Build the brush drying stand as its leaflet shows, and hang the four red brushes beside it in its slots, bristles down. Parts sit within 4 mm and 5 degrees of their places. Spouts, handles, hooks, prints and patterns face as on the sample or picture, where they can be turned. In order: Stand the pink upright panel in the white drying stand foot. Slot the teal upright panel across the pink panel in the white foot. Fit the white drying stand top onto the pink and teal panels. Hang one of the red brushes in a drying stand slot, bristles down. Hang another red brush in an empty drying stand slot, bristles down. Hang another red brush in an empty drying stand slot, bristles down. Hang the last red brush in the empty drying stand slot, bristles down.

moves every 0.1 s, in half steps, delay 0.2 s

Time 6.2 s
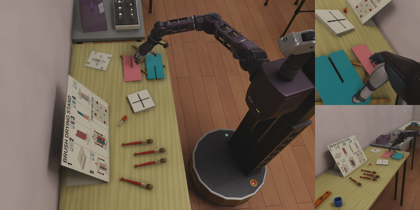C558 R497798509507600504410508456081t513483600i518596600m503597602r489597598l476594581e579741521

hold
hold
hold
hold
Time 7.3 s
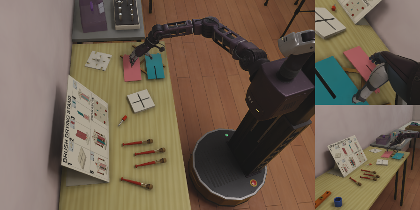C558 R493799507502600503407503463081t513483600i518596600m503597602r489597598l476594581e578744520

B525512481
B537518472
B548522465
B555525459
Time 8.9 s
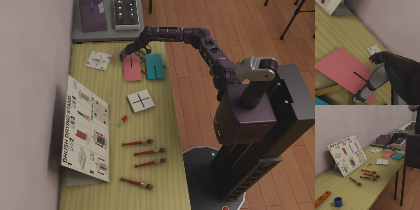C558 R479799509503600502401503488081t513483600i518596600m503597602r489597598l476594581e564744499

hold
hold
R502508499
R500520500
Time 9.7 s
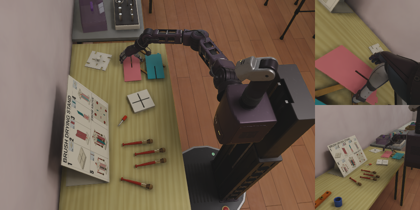C558 R478805509502600503401503488081t513483600i518596600m503597602r489597598l476594581e563748498

R501520497
R501516497
R499512498
R499508498
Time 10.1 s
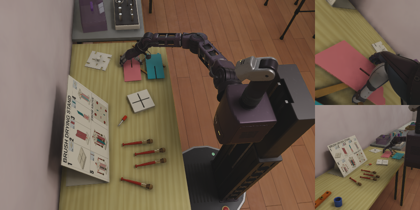C558 R478810509502600503401502488081t513483600i518596600m503597602r489597598l476594581e563751497

hold
hold
hold
Rt500512505i500489506m500487504r500488504l501486509
Rt500513505
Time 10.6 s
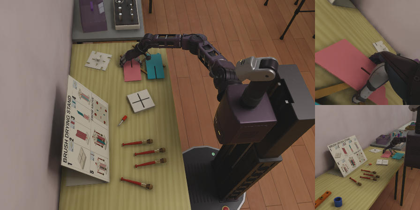C558 R478811509502600503401502488081t513483600i518596600m503597602r489597598l476594581e562751496

R502502499t500507502i500487504m500487503r500489503
Rt500500499i500499500m500489501r500504499l500492503
R504506499t499508503i500496502m500502500r500498501l500504498
Rt500511504
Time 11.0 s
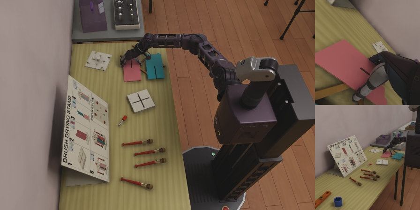C558 R477811509501600503401501488081t513483600i518591604m503589604r489588602l477581589e562751496

Rm500504500r500498501
Rr500498501
Rm500501500
Rt499507502i500494502m500499500r500499500
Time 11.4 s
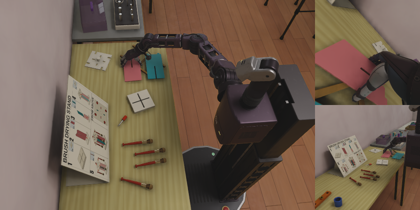C558 R478811509501600503401501488081t513486602i518593603m503591604r489591601l477585587e563751496

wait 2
R501502497
R501498497
R499490498
R499478498
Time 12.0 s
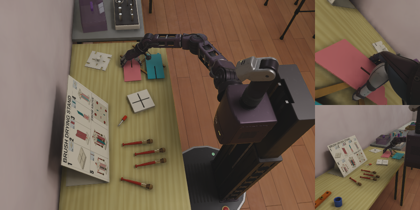C558 R478811509501600503401501488081t513486602i518593603m503592603r489592601l477585587e563751496

R501462497
R501450497
R501450497t499506502r501499500
R501462497
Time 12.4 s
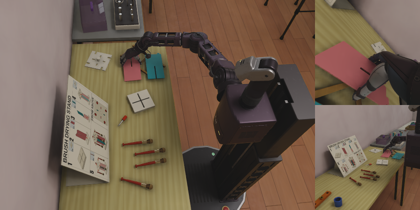C558 R478806509502600503401502488081t513486602i518592603m503592604r489592601l477585587e563747498

R501478497
R501490497
hold
hold
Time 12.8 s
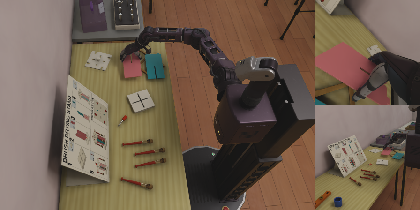C558 R478799509502600503401502488081t512486602i518592603m503592604r490592601l477585587e564744499

R501488491502490499500
R501476485504480499500t500507502
R503466478506472498500r499499501
R504460473507466502500
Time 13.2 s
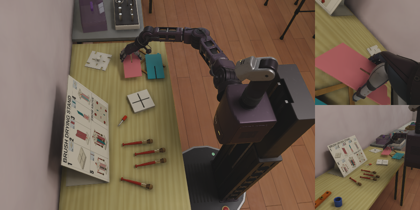C558 R478798509502600503401503486081t512486602i518592603m503592604r490592601l477585587e564744499

R505460471506462506500m500498501r500498501
R506464468507462508500t501506502r500497501
R507470470507462508500
R507472470505462509500
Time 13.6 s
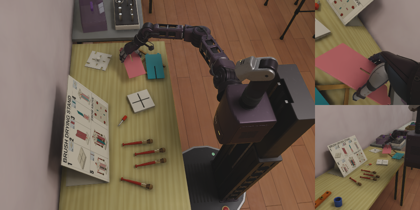C558 R478791504499600508407502463081t512486602i518592603m503592604r489592601l477585587e564741499

R509476470505462509500
R508478468506462511500
R508478468504462513500t499507502i499495502
R509482470504464513500
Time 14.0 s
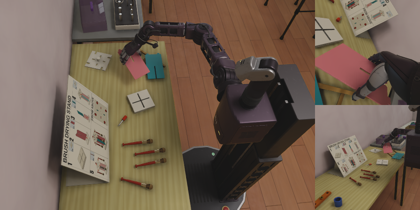C558 R480785498489599512423499436081t514486602i518592603m503591604r489592601l477585587e566737500

R511484469504464513500
R511486469503464516500
R510486467503464516500
R512488466504464518500
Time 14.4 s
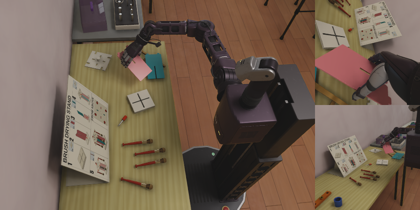C558 R481782492477597511441495420081t513486602i517592603m503592604r489592601l477585587e568734501

R514490466502464518500t498506502i500495502m501499500r500497501
R515492468500466519500
R512492466501466521500
R514492466501466523500
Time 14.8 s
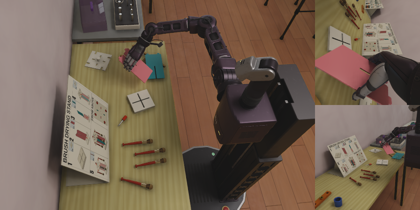C558 R483779484461592504468490406081t513486602i518591603m503592604r489591601l477585587e569726501

R516494465499468523500
R516494465497468524500
R516496465498470526500
R516496465499470528500
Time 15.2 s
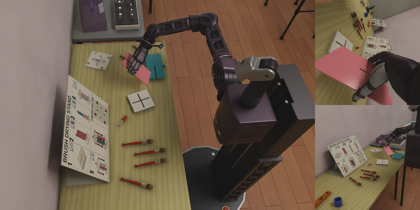C558 R485778478449586495489488401081t512485602i518591604m504591604r489591601l477585587e570723501

R515498463497472528500
R515498463495474529500
R515498463494476532500t500508503i500497501m500499500
R515498463494478534500
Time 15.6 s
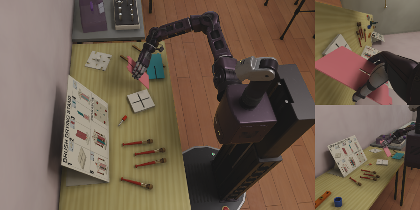C558 R488777470434572479516486402081t512485602i518591604m504591604r489591601l477585587e572722502

R515502463495480535500
R513502464493482536500
R512502466493486536500
R511504465493488536500
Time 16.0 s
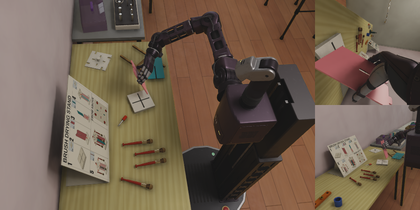C558 R490776462423553465534488407081t513485601i518591604m504591604r489591601l477585587e573723502

R510506465492492539500
R510508465492494539500
R506512462491496537500
R504514461492496532500
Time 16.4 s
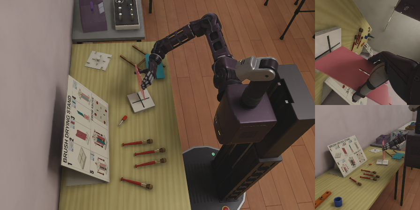C558 R492776455415532457543492410081t513485601i518591604m504591604r489591601l477585587e573726502

R502510474496498520500
hold
R501500497501500502500
hold
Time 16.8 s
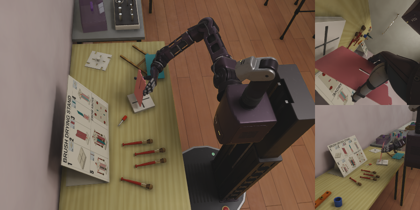C558 R493778448412510454546498411081t513485601i518591604m504591604r489591601l477585587e571731502

hold
R499500498503500497500
R501500497504498494500
R504498499505496490500
